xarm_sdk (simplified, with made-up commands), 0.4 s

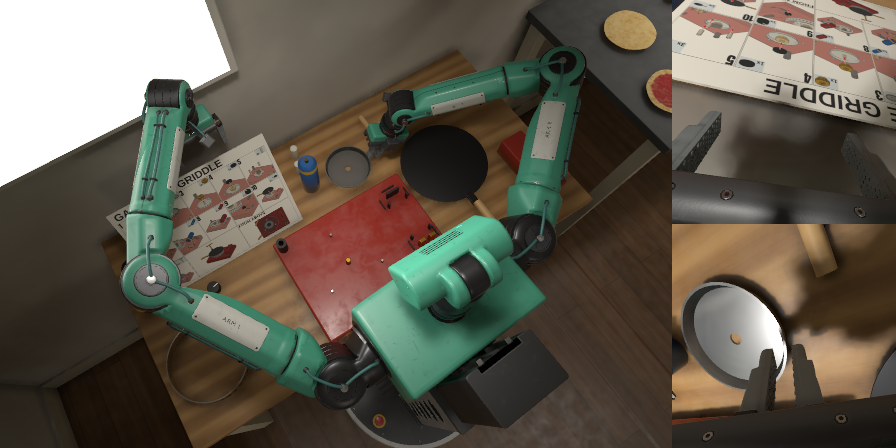R 537 -197 50, 10 33 -94, -29 -89 -34, 15. L 685 221 290, 0 0 -100, 0 100 0, 110. Base. Camera 2 251 1280, 32 -18 -93, -57 -82 -4
right.set_servo_cartesian([537.4, -197.3, 50.4, -160.1, 0.2, -18.1])
right.set_gripper_position(117)
left.set_servo_cartesian([684.6, 220.8, 289.8, 180.0, -0.1, -179.9])
left.set_gripper_position(850)
base.move(0.0, 0.0, 0.0)

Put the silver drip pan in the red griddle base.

right.set_servo_cartesian([538.9, -191.2, 34.5, -159.6, 0.1, -18.2])
left.set_servo_cartesian([684.9, 220.8, 289.6, 180.0, -0.1, -179.9])
